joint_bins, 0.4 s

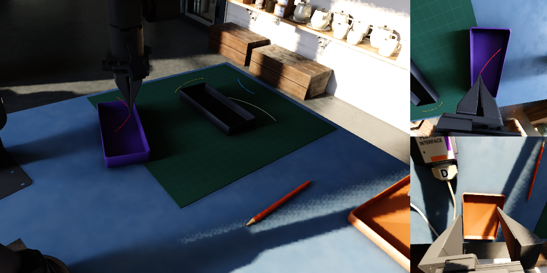R joints 0 28 71 84 88 -1, 398 -293 867, -6 4 -100, -2 100 4, 75. L joints 14 0 117 63 89 66, 290 199 818, 0 -1 -100, -79 62 0, 0. Camera -13 -233 1139, 63 51 -59, 67 -74 8

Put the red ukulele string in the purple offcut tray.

128 128 128 128 128 128 255 116 115 145 121 127 147 0
